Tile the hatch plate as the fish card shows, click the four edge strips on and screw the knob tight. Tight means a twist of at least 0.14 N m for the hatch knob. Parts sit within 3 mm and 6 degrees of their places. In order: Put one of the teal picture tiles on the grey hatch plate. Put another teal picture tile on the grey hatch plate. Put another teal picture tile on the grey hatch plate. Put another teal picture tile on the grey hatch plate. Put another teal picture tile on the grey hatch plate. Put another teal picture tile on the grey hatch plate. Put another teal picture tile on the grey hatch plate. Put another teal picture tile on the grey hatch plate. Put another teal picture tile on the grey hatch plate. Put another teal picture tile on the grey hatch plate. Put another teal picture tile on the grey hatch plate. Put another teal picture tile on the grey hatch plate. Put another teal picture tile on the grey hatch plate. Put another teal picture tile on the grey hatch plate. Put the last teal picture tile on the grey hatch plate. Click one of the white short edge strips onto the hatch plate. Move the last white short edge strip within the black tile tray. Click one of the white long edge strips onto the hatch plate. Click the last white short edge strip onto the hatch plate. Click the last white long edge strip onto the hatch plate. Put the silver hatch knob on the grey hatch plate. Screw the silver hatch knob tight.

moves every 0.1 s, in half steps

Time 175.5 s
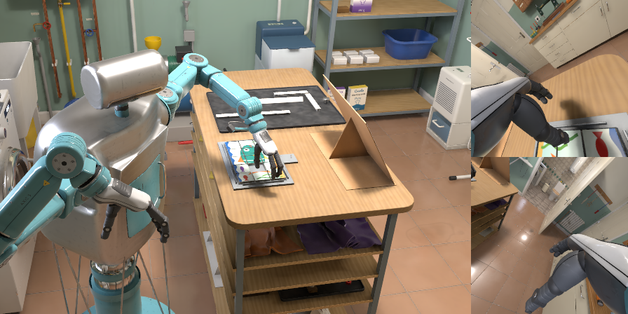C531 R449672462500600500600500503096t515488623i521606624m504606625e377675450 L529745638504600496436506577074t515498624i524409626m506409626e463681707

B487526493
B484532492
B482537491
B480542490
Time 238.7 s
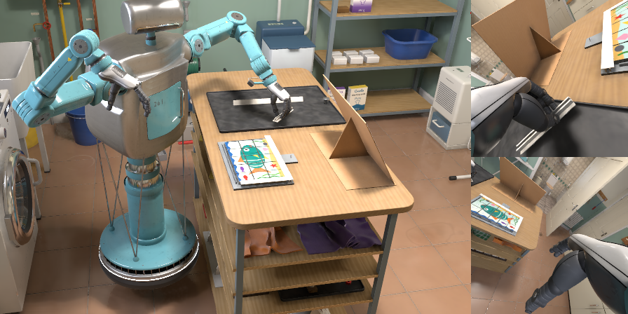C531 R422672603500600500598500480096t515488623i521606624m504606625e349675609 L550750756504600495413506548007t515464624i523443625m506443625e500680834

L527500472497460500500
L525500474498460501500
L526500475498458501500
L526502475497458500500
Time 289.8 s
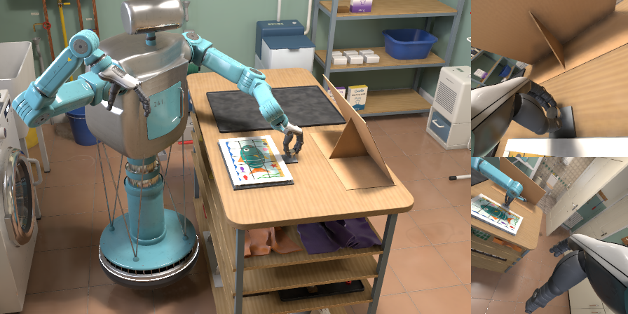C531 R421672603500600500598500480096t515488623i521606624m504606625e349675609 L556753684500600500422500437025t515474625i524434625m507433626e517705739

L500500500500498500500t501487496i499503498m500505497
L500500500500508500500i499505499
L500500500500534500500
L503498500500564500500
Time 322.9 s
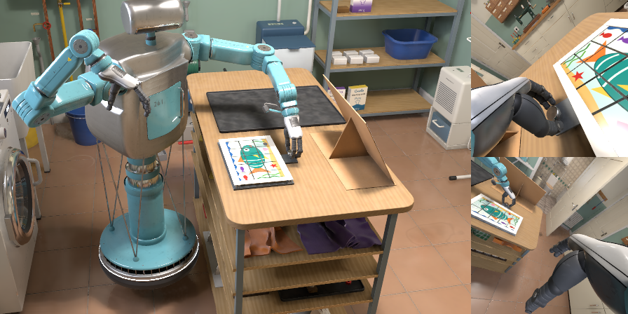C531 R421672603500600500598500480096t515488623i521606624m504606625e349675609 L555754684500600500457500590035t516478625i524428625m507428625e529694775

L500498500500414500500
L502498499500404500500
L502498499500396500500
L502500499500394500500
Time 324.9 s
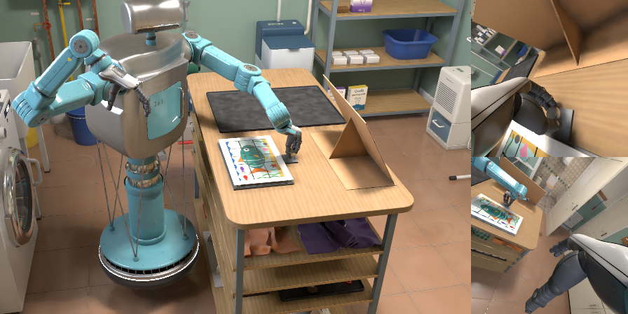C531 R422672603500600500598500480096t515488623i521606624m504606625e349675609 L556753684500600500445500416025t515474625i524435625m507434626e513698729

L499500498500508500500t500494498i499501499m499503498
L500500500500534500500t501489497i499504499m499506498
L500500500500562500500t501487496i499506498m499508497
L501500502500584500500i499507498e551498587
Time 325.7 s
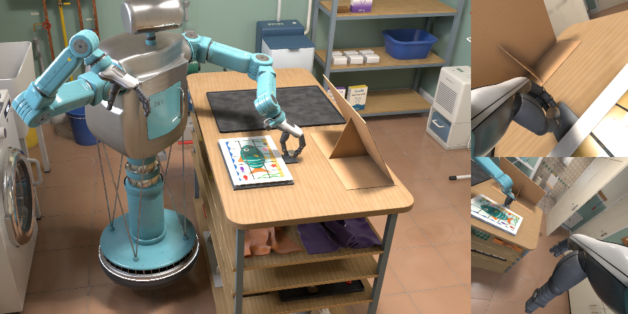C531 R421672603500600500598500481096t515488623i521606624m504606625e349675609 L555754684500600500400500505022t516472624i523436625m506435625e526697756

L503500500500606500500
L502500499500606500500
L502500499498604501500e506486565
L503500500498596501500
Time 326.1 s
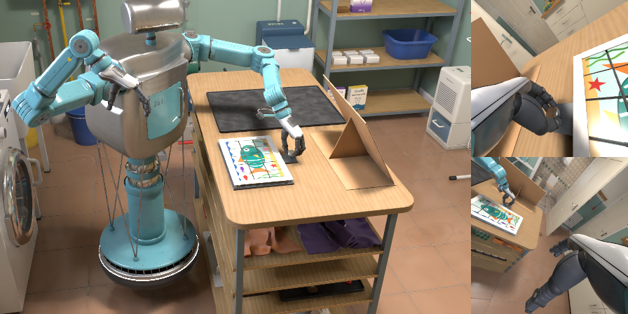C531 R422672603500600500598500481096t515488623i521606624m504606625e349675609 L555754684500600501431500572022t516472624i523436625m506435625e529695772

L503500500498586501500e504480525
L503500500498580501500
L503500498498576501500
L503500498498576501500
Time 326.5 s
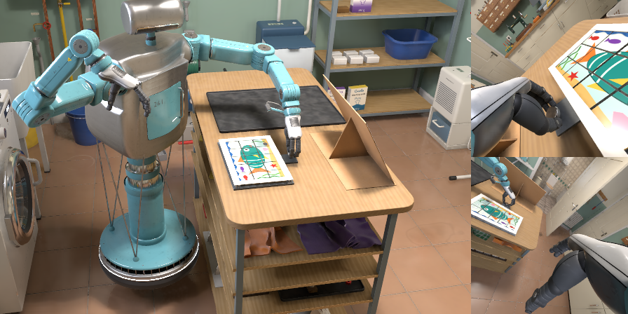C531 R421672603500600500598500480096t515488623i521606624m504606625e349675609 L555754684500600501481499598022t516473624i523436625m506435625e529693775

L503500498500580500500t498487497i500505499
L503500498500586500500
L503500498498586501500
L503500498498580501500
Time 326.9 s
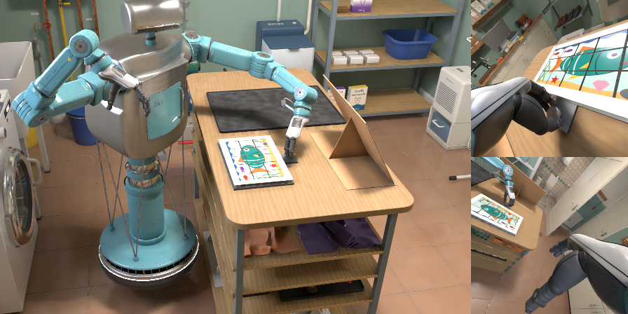C531 R421672603500600500598500480096t515488623i521606624m504606625e349675609 L555754684500600500540500592022t517472624i524436625m506435625e528698764

L500500497498562501500
L500500497500534500500
hold
hold
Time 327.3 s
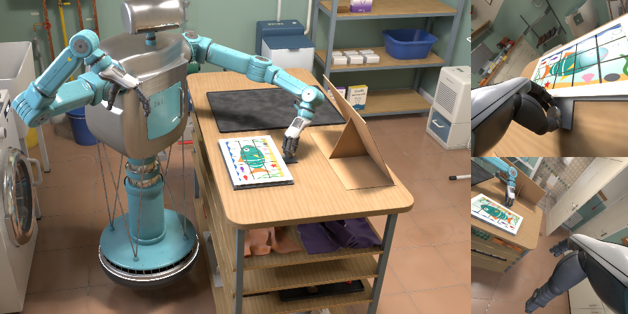C531 R421672603500600500598500480096t515488623i521606624m504606625e349675609 L555754684500600500559500581022t517472624i524435625m506435625e525698753

hold
L500500497500502500500t497489497m501505498
Lt499495499i499502499m500502499
L500500497501496502500t500501500i500499500m499500500
L500500497501486502500t500501500i500499500m499499500
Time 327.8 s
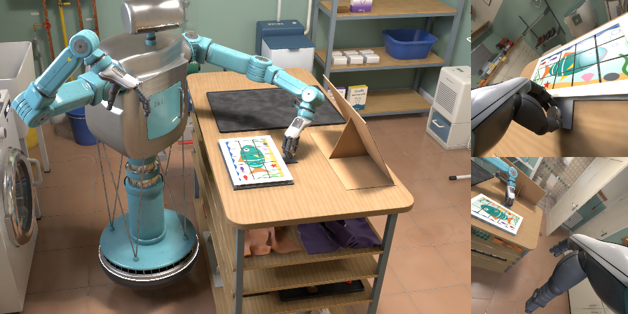C531 R421672603500600500598500480096t515488623i521606624m504606625e349675609 L555753684500600500560500580024t517474625i524435625m506435625e525698752

L500500497501468502500t500501500i500498500m500498500
L502502499500448500500t500501500i500497500m500497500
L500502500500428500500t500504500i500495500m500495500
L498500501498416501500t499504499e513484583
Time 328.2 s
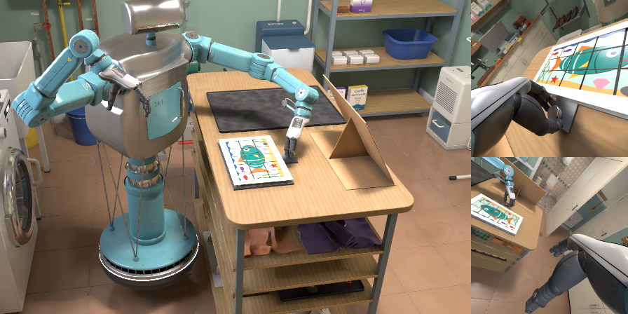C531 R422672603500600500598500480096t515488623i521606624m504606625e349675609 L556754684501600501529499596030t517476625i524431625m505431625e528699765

L497498500498414501500m501497500
L499498498498420501500t499501500i500499500
L499500498498422501500e502490526
L499500498498420501500t499499500e496520515
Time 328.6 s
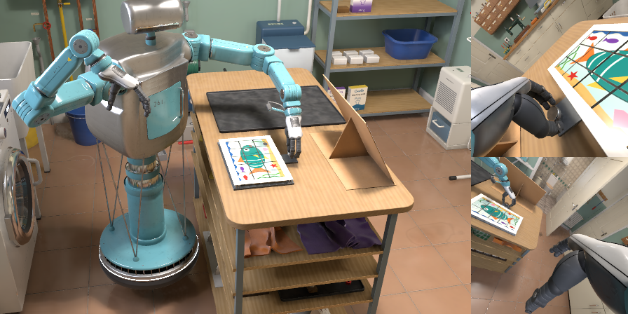C531 R421672603500600500598500480096t515488623i521606624m504606625e349675609 L556754684500600501471499596035t516479624i524429625m506429625e529694775

L500500500498416501500e493544500
L502500499500408500500
L502500499500400500500
L502498499500406497500
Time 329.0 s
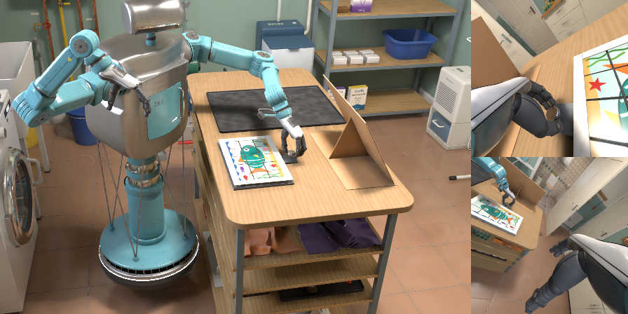C531 R422672603500600500598500480096t515488623i521606624m504606625e349675609 L555754684499600500419499559034t515478624i524429625m506429625e528701771

L501500502500422497500
L501500502502448499500
hold
hold
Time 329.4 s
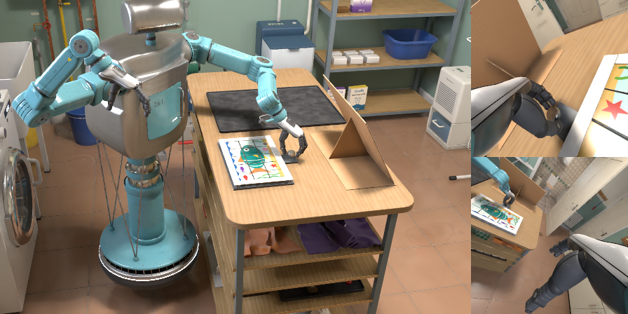C531 R422672603500600500598500480096t515488623i521606624m504606625e349675609 L556753684500600500403500524034t515478624i524429625m506429625e526703764

L500500500500500500500
hold
Lt500497500i500503500m500504500
L500502500500496500500t500491500i500509500m500509500
L501502502500494500500t500498500i499500500m500501500
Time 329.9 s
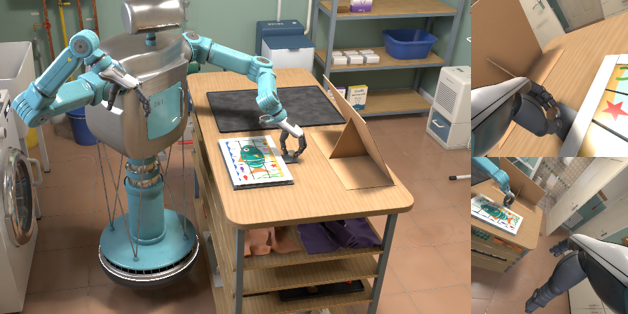C531 R422672603500600500598500480096t515488623i521606624m504606625e349675609 L556754684500600499402500522025t515474624i524434625m506434625e526703763

L500500500500494500500t501491498i499503499m500503498
L500500500500494500500t501484496i499505498m500506497
L502500499500498500500t502480494i499508498m499508497
L502500499500514500500t502482495
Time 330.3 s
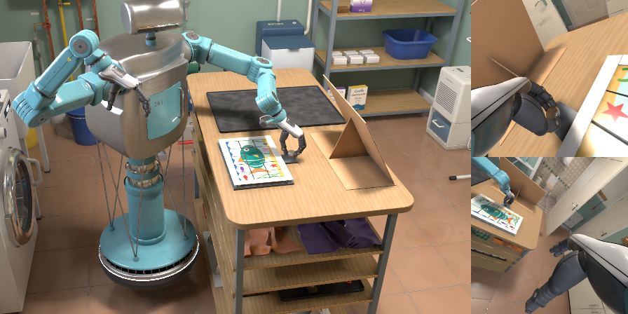C531 R421672603500600500598500480096t515488623i521606624m504606625e349675609 L555754684500600500402500520022t515472624i523435624m506434624e526703763

L503500500500542500500t502481494i499507498m499509497
L503500500500572500500e508486551
L503500500500594500500
L502500499500604500500m501507498e507478552
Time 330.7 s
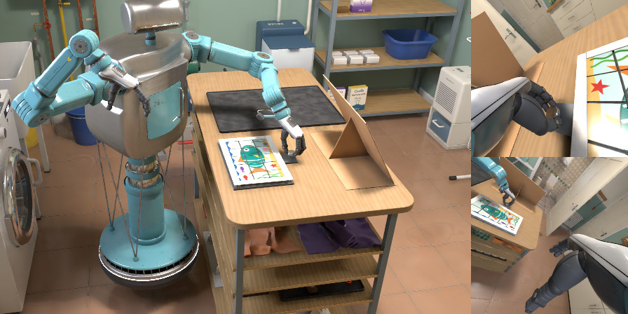C531 R421672603500600500598500480096t515488623i521606624m504606625e349675609 L555754684499600501426499567021t517472624i523436624m505435624e527701771

L502500499500600500500
L502500499497592500500
L502500499497586500500
L503500498498584501500t499481494
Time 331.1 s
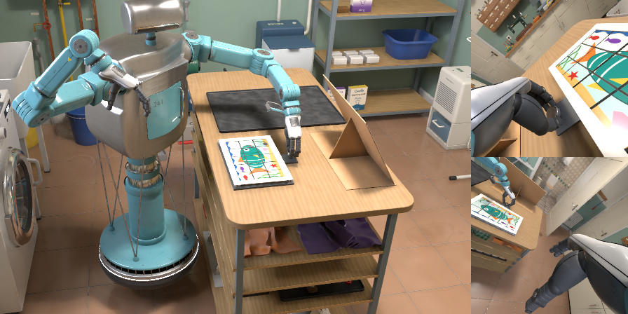C531 R421672603500600500598500480096t515488623i521606624m504606625e349675609 L555754684500600501482499598021t517472624i524435624m507435624e528699775

L503500498500584500500
L502500496497582500500
L500500497497576500500
L500500497498552501500
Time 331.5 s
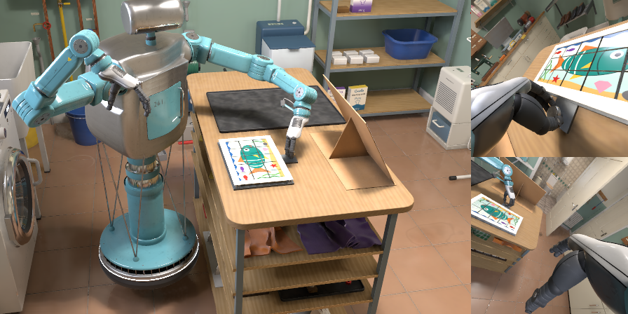C531 R422672603500600500598500480096t515488623i521606624m504606625e349675609 L556754684500600500535500594021t520471624i523435624m506436624e527701765

L498500497500524500500t494482494
hold
hold
Lt492482494
L499500498500504500500t495489497i500505499m500504499
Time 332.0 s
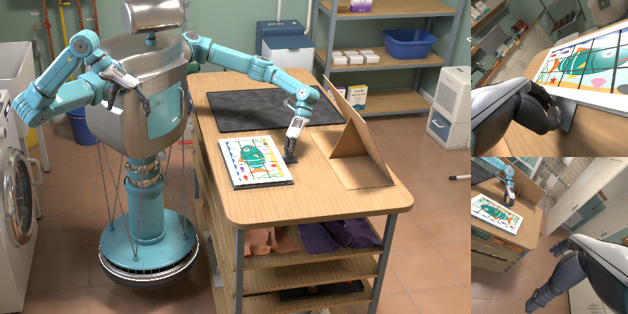C531 R422672603500600500598500481096t515488623i521606624m504606625e349675609 L556754684500600500539500592021t520472624i523435624m506436624e526701761

L499500498500506500500t499498500i500501500m500501500
Lt500501500i500499500m500499500
L500500497500498500500t500501500i500498500m500498500
L500500497498484501500t500501500i500497500m500498500e504496519
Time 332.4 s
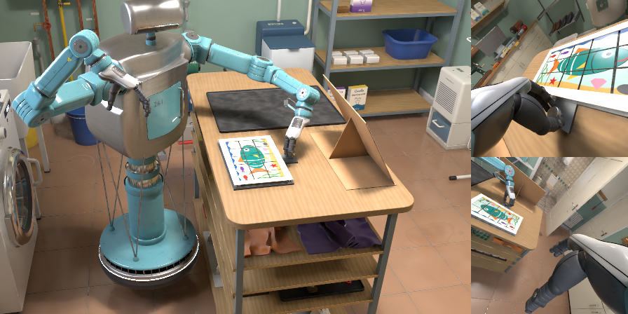C531 R421672603500600500598500480096t515488623i521606624m504606625e349675609 L555754684500600500539500592026t521475624i524433624m506435625e526701761

L500500500500466500500t499501500i500497500m500497500
L501500502500450500500t499502499m500497500
L500502500500432500500
L500502500500424500500
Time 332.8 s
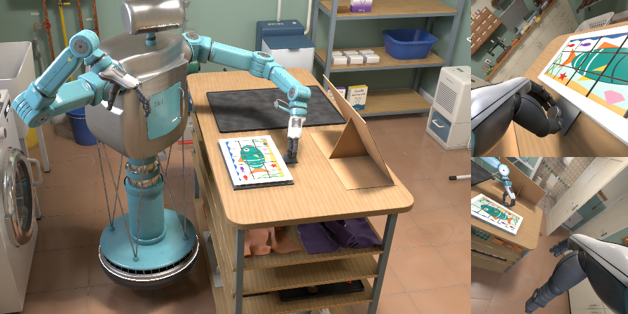C531 R422672603500600500598500480096t515488623i521606624m504606625e349675609 L556754684500600501500499600030t521477624i524431624m506431625e528700770

L500498500497428500500t498501500i500499500m500498500
L500498500497442500500t496501501i500498501m500497501
L499498498498468501500t496501501
Le500492500
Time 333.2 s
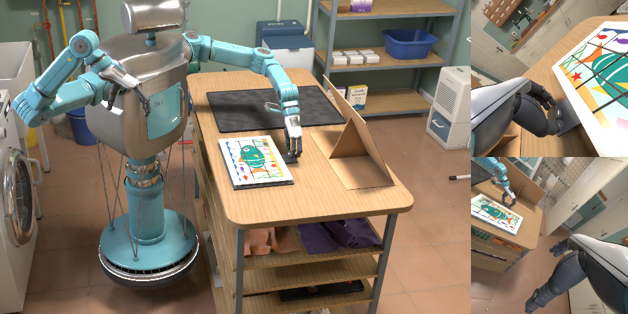C531 R421672603500600500598500480096t515488623i521606624m504606625e349675609 L556753684500600500467500595034t517478624i524429625m506429625e528698776

Lt498500500i500499500
hold
Lt499499500i500501500m500502500
L500502500500498500500t500493500i500507500m500507500
L500500500500494500500t500491500i500509500m500508500
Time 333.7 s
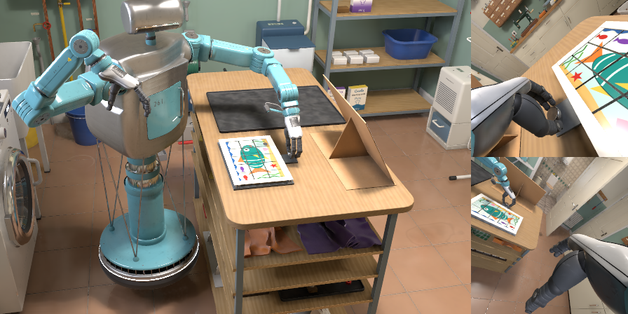C531 R422672603500600500598500480096t515488623i521606624m504606625e349675609 L556754684500600500467500594030t515476624i524431625m506431626e528697775

L500500500500494500500t500491498i500503499m500504498
L500500500500494500500t502481494i499505498m500506497
Lt503470488i498511496m500511494
L500498497500502500500t503470488i498512496
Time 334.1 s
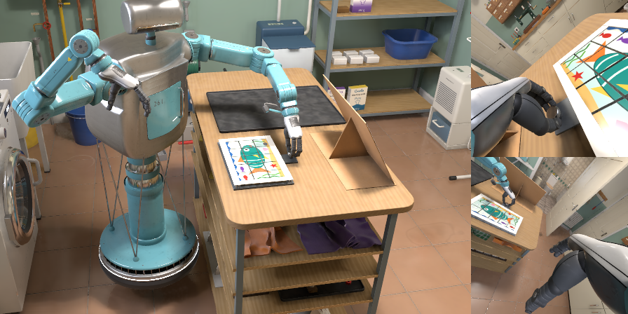C531 R422672603500600500598500481096t515488623i521606624m504606625e349675609 L555754684500600500463500593022t515472624i523435625m506435624e528697776

L500498497500506500500t504469488i498515495m499514494
L502498496500508500500
L502498496499514498500
L500498497499520498500m500513495
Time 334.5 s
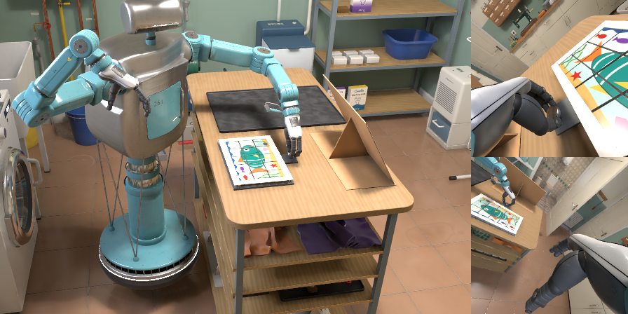C531 R421672603500600500598500480096t515488623i521606624m504606625e349675609 L556754684500600500469500595021t516472624i523436625m506436624e528697776

L500500497500528500500
L499500496500536500500
L498500497498540501500t500469487
L498500497498542501500
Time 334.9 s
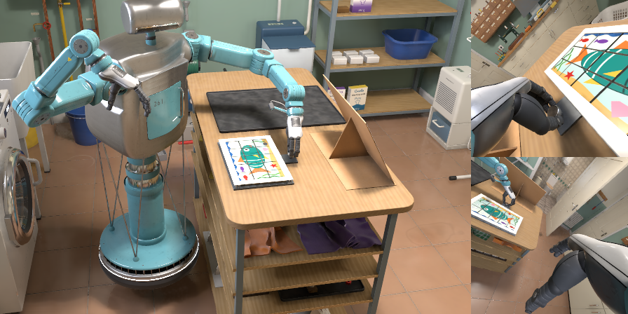C531 R422672603500600500598500480096t515488623i521606624m504606625e349675609 L556754684500600500491500600020t521472624i523435625m506438624e528699774

L496500498500542500500t496469487m500510495
L496500498500542500500
L495500496500538500500t493470488m500510496
L495498496500534500500
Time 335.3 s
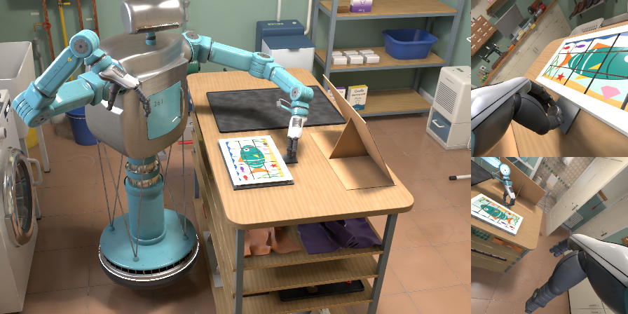C531 R422672603500600500598500480096t515488623i521606624m504606625e349675609 L556754684500600500518500598019t522471624i523435625m506438624e527700768

L496498498500524500500t492470488
hold
L496500498t489470487
hold
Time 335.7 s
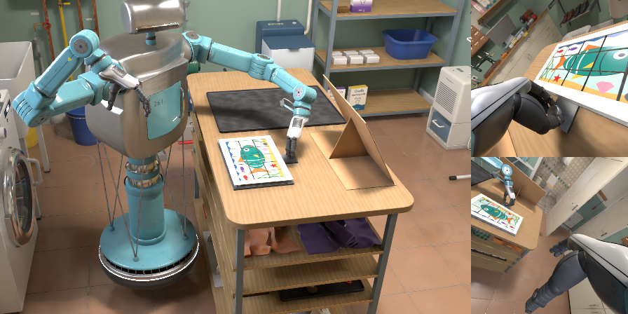C531 R422672603500600500598500480096t515488623i521606624m504606625e349675609 L556754684500600500527500596019t523471624i523435625m505439624e527700766

hold
L496498498t495480493i499510497m501506497
Lt498495499i500502500m500501500
L496496498t500501500i500499500m500499500
L496494498t499501500i500499500m500499500
L497488500t499501500i500498500m500498500
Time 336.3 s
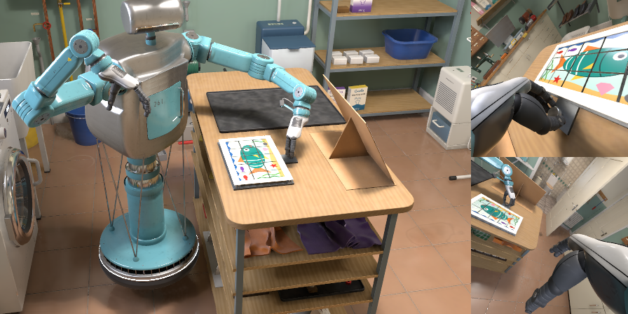C531 R421672603500600500598500480096t515488623i521606624m504606625e349675609 L555753684500600500528500596023t524474624i523434625m505437624e527700765

L500478500t499501500i500497500m500498500
L501468502t497507500i500493500m500492500
L500462503500498500500t495512500i500487500m501486501e507476510
L492458509500490500500t494516500i500483500m501482501
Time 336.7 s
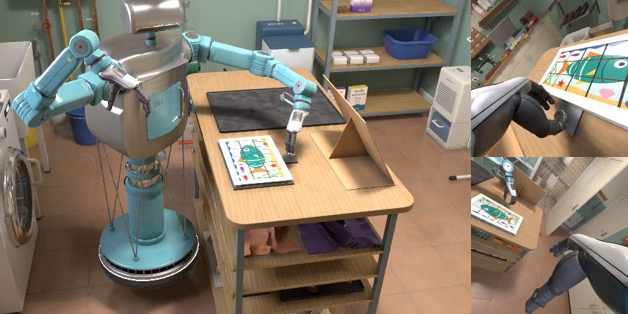C531 R422672603500600500598500480096t515488623i521606624m504606625e349675609 L555746684500600500527500596043t520482624i523423625m506426625e528697766

L479456518500480500500t495516500i501483500m501482500
L464446529500470500500i501490500m500488500
L453434538500464500500t498506500i500497500m500494500
L448426544498460501500
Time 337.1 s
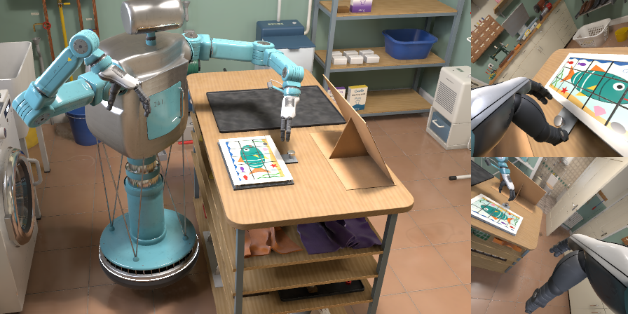C531 R422672603500600500598500481096t515488623i521606624m504606625e349675609 L548734691501600500505500600070t516496624i524411625m506411625e529691780

L448428547500460503500
L454438542500466503500
L464450535501472502500
L474464525501480502500e493474528
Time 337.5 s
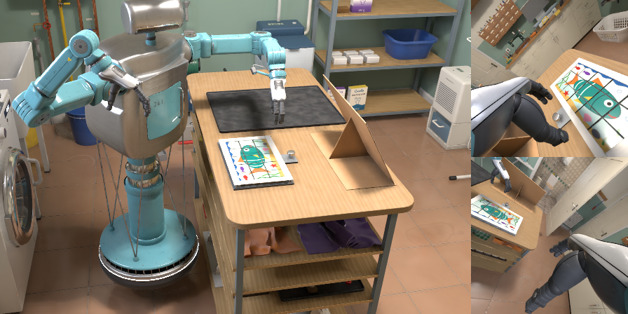C531 R422672603500600500598500480096t515488623i521606624m504606625e349675609 L539722699501600500482500598070t515496624i523411625m506411625e527684793

L482476516501488502500
L492488509501494502500
hold
hold
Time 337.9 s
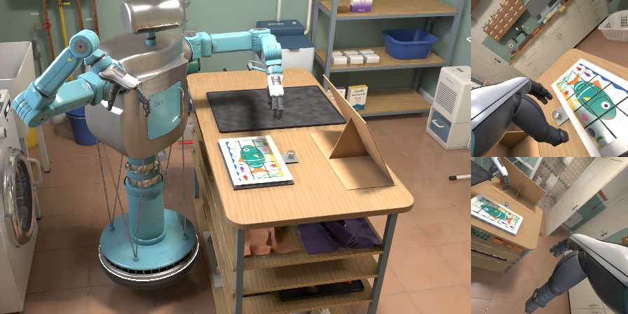C531 R422672603500600500598500480096t515488623i521606624m504606625e349675609 L537720701500600500477500597070t515496624i523411625m506411625e527682795

hold
hold
hold
hold
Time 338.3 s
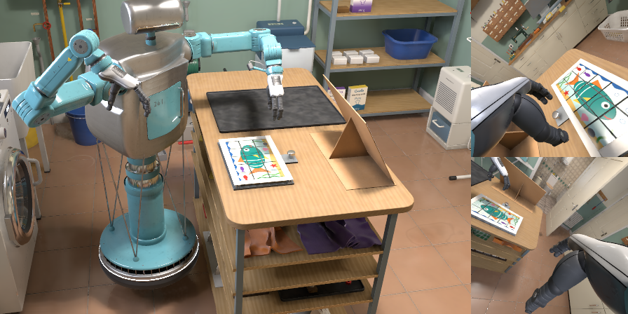C531 R422672603500600500598500480096t515488623i521606624m504606625e349675609 L537720700500600500478500597070t515496624i523411625m506411625e527682795

hold
hold
